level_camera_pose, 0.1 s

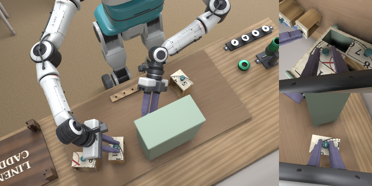R -101 1016 239, 47 88 2, 4 0 -100, 20. L 23 1003 343, -15 55 -82, 66 67 33, 35. Base. Camera 1147, -1 91 42, 100 1 0
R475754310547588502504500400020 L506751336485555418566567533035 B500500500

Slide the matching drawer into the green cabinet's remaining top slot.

R475753310547588502504500400000 L506750338485555418566568534035
